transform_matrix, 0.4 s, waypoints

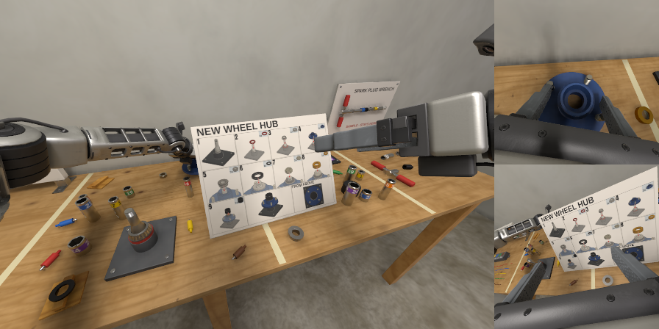R 375 -105 1163, 61 63 -48, 60 -76 -25, 110. L 691 312 923, 71 6 -71, 9 -100 0, 80. Base. Camera 129 13 1273, 83 12 -54, 14 -99 0
right matrix: 0.526 0.596 0.607 0.375 0.135 -0.763 0.632 -0.105 0.839 -0.250 -0.482 1.163; gripper: 0.110
left matrix: 0.703 0.089 0.705 0.691 0.064 -0.996 0.063 0.312 0.708 0.001 -0.706 0.923; gripper: 0.080
base: 0.000 0.000 0.000

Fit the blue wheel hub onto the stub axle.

right matrix: 0.526 0.596 0.607 0.375 0.135 -0.763 0.632 -0.105 0.839 -0.251 -0.482 1.163
left matrix: 0.703 0.090 0.706 0.690 0.064 -0.996 0.063 0.313 0.708 0.001 -0.706 0.916
